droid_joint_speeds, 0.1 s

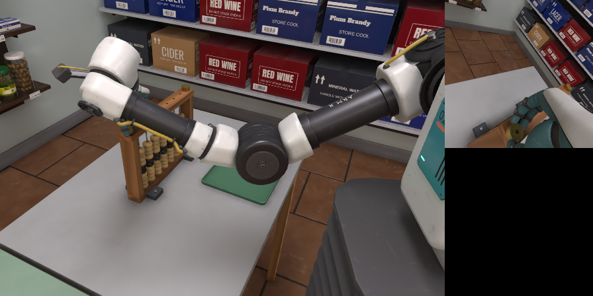R joints 54 -6 64 -43 -106 67, 601 -284 230, 0 0 -100, 19 -98 0, 20, tips 14 30 124, 25 64 125, 6 65 125, -10 42 56, -22 42 51. Torso joints 370. Base. Camera 340 381 650, 4 -82 -57, -100 -8 4

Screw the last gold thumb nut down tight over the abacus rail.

[-0.21, 0.02, 0.46, 0.15, 0.24, -0.76, 0.74, 0.002, -0.014, -0.001, 0.000, 0.011, -0.002, -0.001, 0.016, 0.000, 0.000, 0.000, 0.000, 0.000, 0.000, 0.000, 0.000, 0.000, 0.000, 0.00]
